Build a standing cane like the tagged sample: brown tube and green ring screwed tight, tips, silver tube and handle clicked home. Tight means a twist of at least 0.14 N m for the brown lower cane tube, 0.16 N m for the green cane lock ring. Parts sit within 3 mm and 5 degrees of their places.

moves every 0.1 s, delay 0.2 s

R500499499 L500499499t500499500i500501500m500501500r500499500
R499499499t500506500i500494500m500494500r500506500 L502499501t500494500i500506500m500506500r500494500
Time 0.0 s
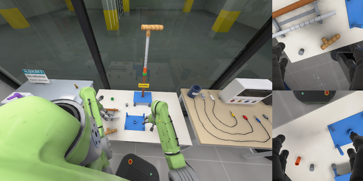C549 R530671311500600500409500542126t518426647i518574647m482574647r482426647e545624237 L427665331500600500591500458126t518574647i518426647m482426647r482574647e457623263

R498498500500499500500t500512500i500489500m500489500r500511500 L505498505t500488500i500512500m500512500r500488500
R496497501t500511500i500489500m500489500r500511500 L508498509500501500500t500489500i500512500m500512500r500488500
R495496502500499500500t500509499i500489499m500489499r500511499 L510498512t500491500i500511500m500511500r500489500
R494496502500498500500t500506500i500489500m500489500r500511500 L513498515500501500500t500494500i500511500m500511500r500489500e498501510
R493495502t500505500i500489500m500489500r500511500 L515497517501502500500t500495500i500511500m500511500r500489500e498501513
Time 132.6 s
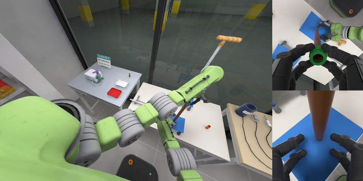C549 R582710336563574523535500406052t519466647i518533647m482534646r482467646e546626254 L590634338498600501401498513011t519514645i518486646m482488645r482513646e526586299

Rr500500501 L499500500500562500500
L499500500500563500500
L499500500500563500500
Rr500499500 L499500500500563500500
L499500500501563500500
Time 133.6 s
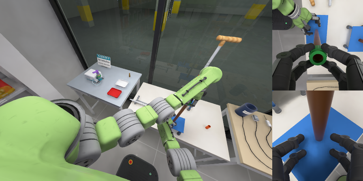C549 R583710336563574523535500406052t519466647i518533647m482534646r482467646e546626255 L590634338502600502570498571011t519514645i518486646m482488645r482513646e526594299

L500500500500563500500
Rm500501501 L500500500500559500500
Rr500497501 L500500500500538500500
L500500500500515500500
hold
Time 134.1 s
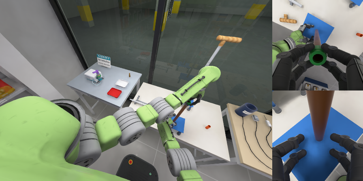C549 R582710336563574524535500406052t519466647i518533647m482534646r482467646e546626254 L590634338502600499599498484011t519514645i518486646m482488645r482513646e526594300

hold
Rr500496501 Lt499494498i501513496m501510497r501489496
L500499500500496499500t500498499i500505499m500503499r500496499
L500499500500489499500t500501500i500499500m500499500r500501500
L500499500500480500500t500501500r500501500
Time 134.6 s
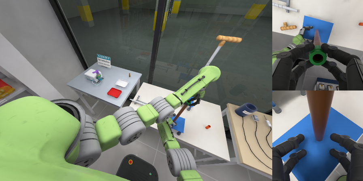C549 R582710337563574524535500406052t519466647i518533647m482534646r482467646e546626254 L590634338502600499598498481013t519514646i518485647m482487646r482513646e526594300

Rr500495501 L500499500500465500500t500502499i500499499m500499499r500502499
L500499500500452500500t500502500i500498500m500498500r500502500
Rm500502501 L499499500500444500500t500505500i500495500m500495500r500507500
L499499500500439500500t500506501i500494500m500494501r500508501
L499500500500437500500t499504501m500494501
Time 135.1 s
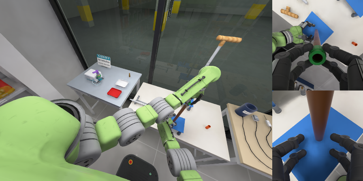C549 R582710336563574524535500406052t519466647i518533647m482533646r482467646e546626254 L590633338502600501590498543019t519517645i518482647m482483646r482517646e525593300

Rr500494501 L499500499500437500500i500498500m500497501r500503501
L499500500500437500500
L499500500500436500500e501493499
Rm500503501 L499500500500436500500r500499500
Rr500494501 L499500500500437500500
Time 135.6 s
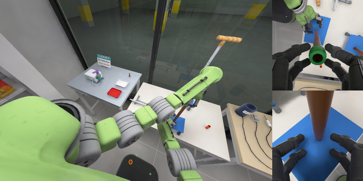C549 R582710336563574524535500406052t519466647i518533647m482533646r482467646e546626254 L590633338500600503488497599028t518522646i518478647m482478647r482523647e525590299

L499500500500437500500
Rr500493501 L499500500500437500500e501490501
L500500499500437499500
L500499500500437499500
L499499500500436500500
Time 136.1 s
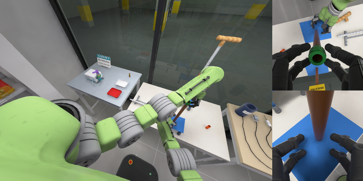C549 R582710336563574524535500406052t519466647i518533647m482533646r482466646e546626254 L590633338498600502410497543028t518522646i518478647m482478647r482522647e526585299

L499499500500437500500
Rm500504501 L499500500500437500500e499489502
L499500500500437499500e499496502
L499500500500436500500e499501502
L500500500500436500500e499502502
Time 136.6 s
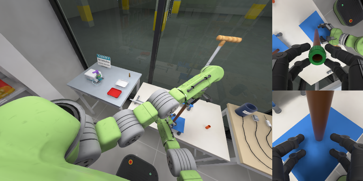C549 R582710336563574524535500406052t519466647i518533647m482534646r482466646e546626254 L590633338498600499422498438028t518522646i518478647m482478647r482522647e525579299

L500500500500437500500e499502502
L500499500500437499500e498502501
L499500500500437500500e497501500
L499500500500436500500e497502500
L499500499500437500500
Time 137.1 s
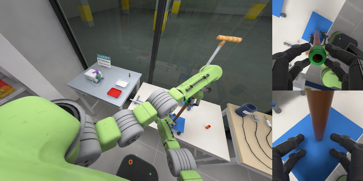C549 R582710336563574524535500406052t519466647i518533647m482534646r482466646e546626254 L590633338500600498534498406028t518522646i518478647m482478647r482522647e524580299

L499500499500441500500e497497499
Rm500504502 L499500500500462500500
Rr500495501 L500500500500485500500
L500500500500497500500
hold
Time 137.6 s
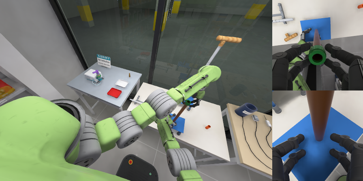C549 R582710336563574524535500406052t519466647i518533647m482534647r482465647e546626254 L590634338502600498585498448028t518522646i518478647m482478647r482522647e523579299

L499499500
hold
Rr500497501
L499500500500501500500t500498500i500503500m500504500r500496500
Rm500505501 L499500500500503500500t500496500i500505500m500506500r500494500
L499500500500507500500t500496500i500505500
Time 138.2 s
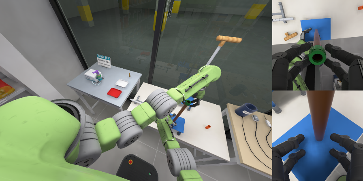C549 R582710336563574523535500406052t519466647i518533647m482534647r482465647e546626255 L590633338502600498585498448028t518521646i518478647m482478647r482522647e523579299

L499500499500515500500t500496501i500505500m500506500r500494500
L500500499500524500500t500496501i500505500m500506500r500494500
Rr500497501 L500500499500536500500t500495500i500505500m500506500r500494500
Rr500498500 L500500500500546500500t500498499i500505498m500504498r500495498
Rm500504500e500501500 L499501500500555500500t500494497i500511495m500510495r500489495e503510502
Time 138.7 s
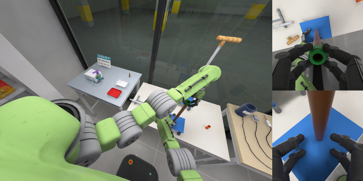C549 R582710337563574524535500406052t519466647i518533647m482534647r482465647e546626254 L590633338501600498563498422016t518515647i518483647m482485648r482515648e524580299

L499501499500560500500t500490495i500517492m500516492r500483492
L500501499500563500500t500489495i500517493m500516493r500482492
L500501499500563500500r500484493
Rm500503501 L499500499500563500500
Rr500498501 L499501499500563500500
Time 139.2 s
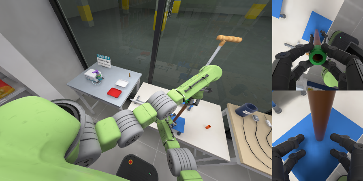C549 R582709336563574524535500406052t519466647i518533647m482535646r482465646e546625254 L590633338499600498475498403012t519514646i518485646m482488646r482513646e525583299

L499501499500563500500i500517493
L499501499500563500500
Rm500503502r500499501 L499501499500563500500
L498500499500563501500
L498501499500563501500
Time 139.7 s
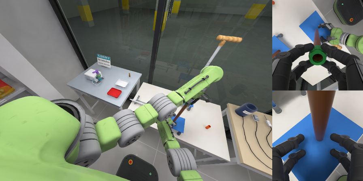C549 R582709336563574524535500406052t519466647i518533647m482535646r482465646e546625254 L590634338498600500402498480012t519513646i518485646m482488646r482512646e526588299

L498501500500563500500
Rm500503501 L499501500500563500500
R501507496 L498501500500563500500
Rr500500501 L498501500500563501500
L498500500500563500500
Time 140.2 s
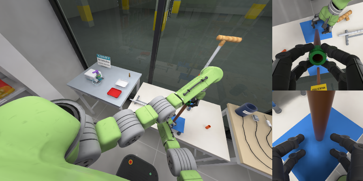C549 R582709336563574524535500406052t519466647i518533647m482534647r482465647e546625255 L590634338499600502439498579012t519513646i518485646m482488646r482512646e526592299

L498500500500563500500
Rm500502501 L498501501500563500500
L498500501501563500500
L498500501501563500500
L499501501500563500500
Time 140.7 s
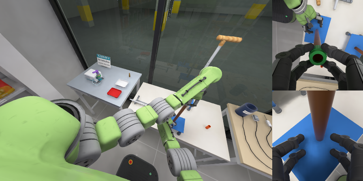C549 R582709337563574524535500406052t519466647i518533647m482534647r482465647e546625254 L590634338502600502555498584012t519513646i518485646m482488646r482512646e526594299

Rr500501500 L499500501500562500500
L499500500500563500500
L499500500500559500500i501517493m501513494r501485493
L500500500500539500500
Rr500501500
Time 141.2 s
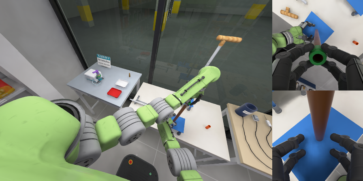C549 R582709337563574524535500406052t519466647i518533647m482534647r482465647e546625255 L590634338502600499599498489012t519513646i518485646m482488646r482512646e526594300

hold
L499500500t499491497i501516494m501513495r501485494
Li501516494m501513495r501485494
Rm500501501 Lt499493497i501512495m501510496r501489495
Lt500498499i500504499m500504499r500496499
L500499500500497500500t500501500i500499500m500499500r500501500
Rr500502500 L500499500500490500500i500499500m500499500
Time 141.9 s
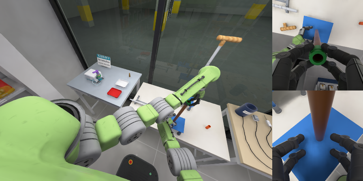C549 R582709337563574524535500406052t519466647i518533647m482534647r482465647e546625255 L590634338502600499597498476013t519514646i518485646m482488646r482513646e526594300

L499499500500481500500t500501500i500499500m500498500r500501500
R501508495 L499499500500466500500t500502499i500498499m500498499r500502499
L499499500500453500500t500505500i500495500m500493500r500507500
L500499500500444500500t499507500i500494500m500492500r500509500
Rr500503499 L499500500500439500500t499505500i500496500r500509500
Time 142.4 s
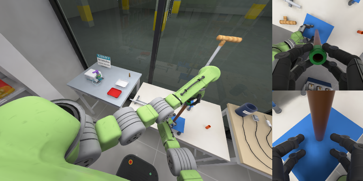C549 R582709337563574524535500406052t519466647i518533647m482534647r482465647e546625255 L590634338502600500599498513019t519517646i518482646m482485646r482515646e526594300

L500500499500437500500t499502500i500499500r500504500
L499500499500436500500r500501500
Rm500501501 L500500499500437500500r500499500
R501507496 L499500500500437500500
Rr500501501 L500499500500437500500r500499500
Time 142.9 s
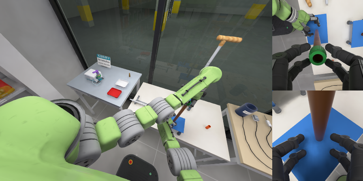C549 R582709336563574523535500406052t519466647i518533647m482534646r482467646e546625255 L590634338501600502525498597028t518522646i518478646m482478646r482523646e525592299

Rr500500501 L500499500500436500500
L500500499500437500500
L500500499500437500500
Rr500499501 L499500500500437500500
L499499500500437500500
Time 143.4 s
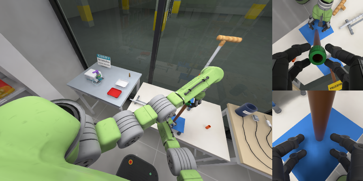C549 R582709336563574523535500406052t519466647i518533647m482534646r482467646e546625255 L590633338499600502431497572028t518522646i518478646m482478646r482522646e526585298

L500500500500437500500
Rr500498501 L500500500500436500500
L500500500500436500500
L499499500500437499500
Rr500498501 L499499500500437500500
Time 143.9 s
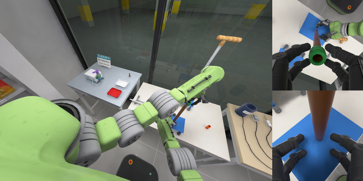C549 R582709337563574523535500406052t519466647i518533647m482534646r482467646e546625255 L590634338497600499409497458028t518522646i518478646m482478646r482522646e525576299

L499500500500437500500
Rr500497501 L500500500500437500500
L500500500500437500500
L499500500500437500500
L499499500500437500500
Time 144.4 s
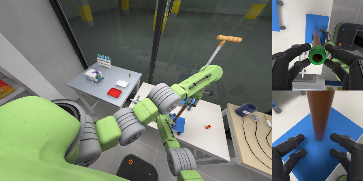C549 R582709337563574524535500406052t519466647i518533647m482534646r482467647e546625255 L590634338499600497487497401028t518522646i518478646m482478646r482522646e524571299

L499500500500437500500
Rr500496501 L500500500500441500500
L500500500500462500500
L499500499500484500500
hold
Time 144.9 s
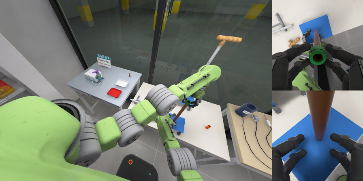C549 R582709336563574524535500406052t519466647i518533647m482534646r482467647e546625255 L590633338502600498581497441028t518522646i518478646m482478646r482522646e523573299

L500500500
hold
Rr500495501
L499500500500501500500t500499500i500502500m500502500r500498500
L499500500500503500500t500497500i500504500m500504500r500496500
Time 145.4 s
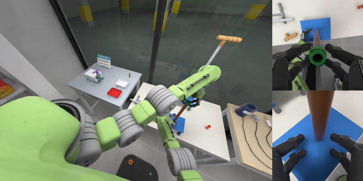C549 R582709336563574524535500406052t519466647i518533647m482534646r482467647e546625255 L590633338502600498584497446028t518522646i518478646m482478646r482522646e523573299

R500507496 L499500500500507500500
L500499500500515500500t500497500i500504500m500504500r500496500
L500500499500524500500t500497500i500504500m500504500r500496500
Rr500495501 L500500499500536500500t500497500m500504500r500496500
Rm500502502 L499500500500546500500t500497500i500504500m500504500r500496500
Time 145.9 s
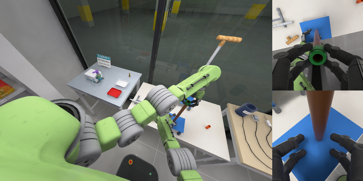C549 R582709336563574524535500406052t519466647i518533647m482534646r482467647e546625255 L590633338501600498567498426018t518518646i518483646m482483646r482517646e523573299

Rr500494501 L499500500500551500500t500497500i500499500m500499500r500496500
L500501500500554500500t500501501i500501500m500501500r500499500
R501507496 L500501500500555500500t500497499i500508497m500506498r500493497
R501507496m500503501r500496500 L499501500500555500500t500493497i500515494m500513495r500488495
L500501500500554500500t500490496i500518493m500516494r500484493
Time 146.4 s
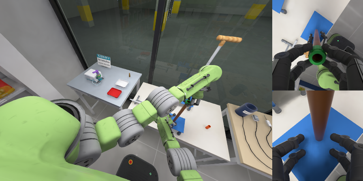C549 R582709336563574523535500406052t519466647i518533647m482533647r482465647e546625255 L590634338499600498490498401017t518516646i518483647m482485646r482515647e525577299

L500501499500555500500m500514494
L500501499500555500500i500515494m500512495
Rr500498501 L499501499500555500500
Rm500503501 L499500499500555500500
Rm500503500 L499500499500555500500
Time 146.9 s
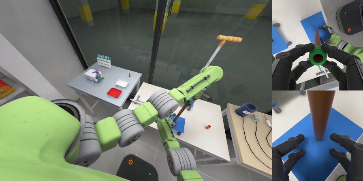C549 R582709336563574523535500406052t519466647i518533647m482534647r482464647e546625255 L590634338498600499413498452012t519514646i518486646m482488645r482513646e526581299

Rr500499500 L499501499500554500500
L499501499500554500500
L499500499500550500500
Rr500500501 L499500499500544500500
L499500500500536500500
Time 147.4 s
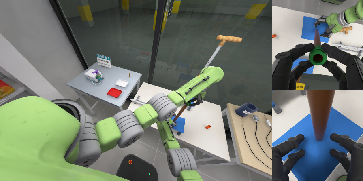C549 R582709336563574524535500406052t519466647i518533647m482534646r482464646e546625254 L590634338498600501413498549012t519514646i518486646m482488645r482513646e526586298

Rm500503501 L499500500500530500500
Rr500501501 L499500500500523500500
L499500499500519500500
L499500500500517500500
L499500500500517500500
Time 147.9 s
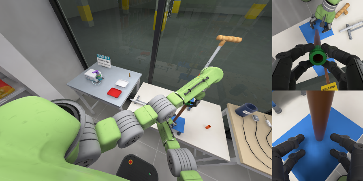C549 R582709336563574524535501406052t519466647i518533647m482534646r482465647e546625254 L590634338499600502442498581012t519514646i518486646m482488645r482513646e526588298

Rr500501500 L499500500500517500500
Rr500502500 L499500499501517500500
L499500500500517500500
L499500500500517500500
Rm500502502 L499500500500517500500
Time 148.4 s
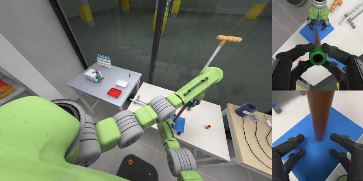C549 R582709336563574524535501406052t519466647i518533647m482534646r482465647e546625254 L590634338500600502469498595012t519514646i518486646m482488645r482513646e525590298

R501508495 L499500499500517500500
Rr500503501 L499500500500517500500
Rr500503500 L499500500500517500500
R501508496 L499500500500517500500t499491496m501511496
R501508495m500502501r500503500 L499500500500517500500
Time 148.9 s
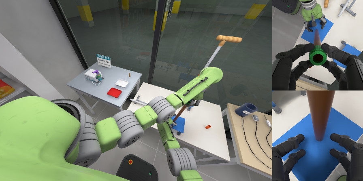C549 R582709337563574524535500406052t519466647i518533647m482534647r482465647e546625255 L590634338500600502502498600012t519514646i518486646m482488645r482513646e526591298

R501507495r500503500 L499500500500517500500
L499500500500517500500
L499500500500517500500
L499500500500517500500
L499500500500517500500
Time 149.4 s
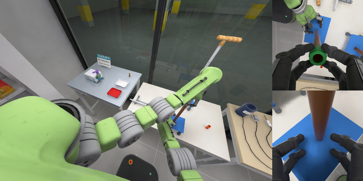C549 R582709336563574523535500406052t519466647i518533647m482534647r482465647e546625255 L590634338501600502530498596012t519514645i518486646m482488645r482513645e525592298

Rr500504500 L499500500500517500500
L499500500500517500500
R501508495 L499500500500517500500
Rm500501500r500503499 L499500500500517499500
L499500500500517499500
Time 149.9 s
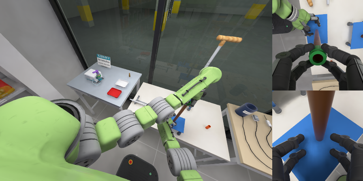C549 R582709337563574524535500406052t519466647i518533647m482534647r482466647e546625255 L590634338501600502559498580012t519514645i518486646m482488645r482513645e525592299

L499500500500517500500
Rr500502500 L499500500500517500500
L499500500500517500500
L499500500501516500500
L499500500501517500500
